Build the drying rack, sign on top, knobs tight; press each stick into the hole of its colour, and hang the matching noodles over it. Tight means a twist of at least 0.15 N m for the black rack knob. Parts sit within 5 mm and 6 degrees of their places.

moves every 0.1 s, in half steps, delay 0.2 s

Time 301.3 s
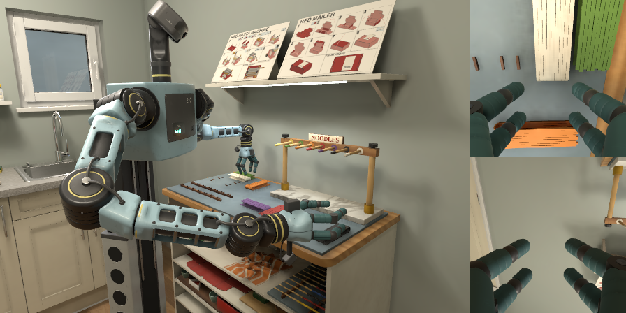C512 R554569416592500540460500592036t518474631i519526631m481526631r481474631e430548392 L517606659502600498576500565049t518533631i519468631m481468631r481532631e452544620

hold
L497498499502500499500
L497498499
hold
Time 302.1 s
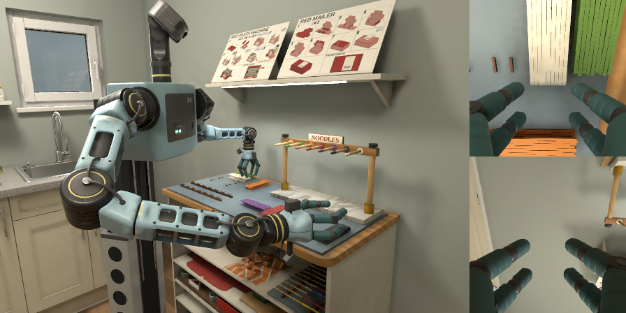C512 R554569416592500540460500592036t518474631i519526631m481526631r481474631e430548392 L518608660500600500576500565049t518533631i519468631m481468631r481532631e453544620

L496532497
L493522495
L490512494
L488502493
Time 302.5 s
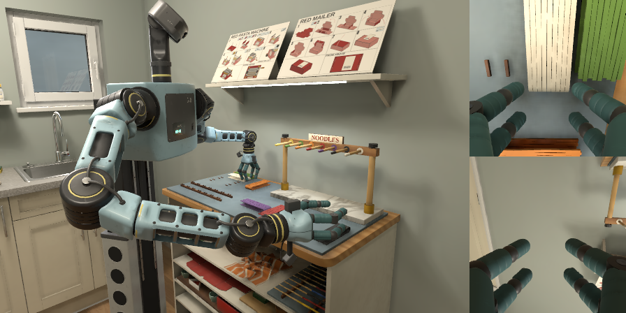C512 R554569416592500540460500592036t518474631i519526631m481526631r481474631e430548392 L517614659500600500576500565049t518533631i519468631m481468631r481532631e454545619

L484500495
L478500504
L475498517
L471498528
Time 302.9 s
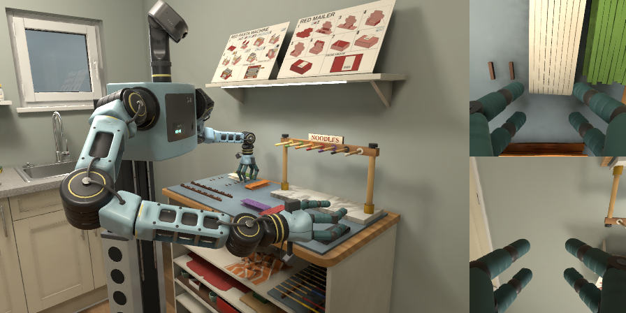C512 R554569416592500540460500592036t518474631i519526631m481526631r481474631e430548392 L515614659500600500576500565049t518533631i519468631m481468631r481532631e451546619

L469498531
L468500534
L468500534
L468498536
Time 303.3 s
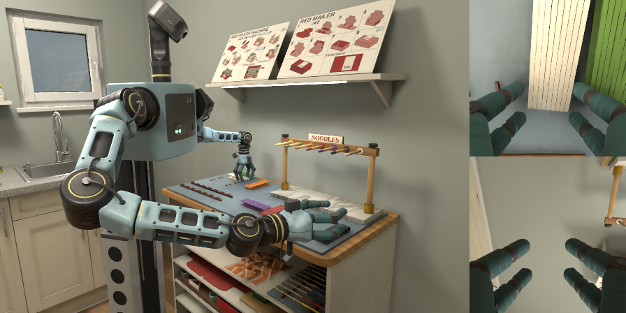C512 R554569416592500540460500592036t518474631i519526631m481526631r481474631e430548392 L510614664500600500576500565049t518533631i519468631m481468631r481532631e450545619

L468498534
L468498534
L468500534
L468500534
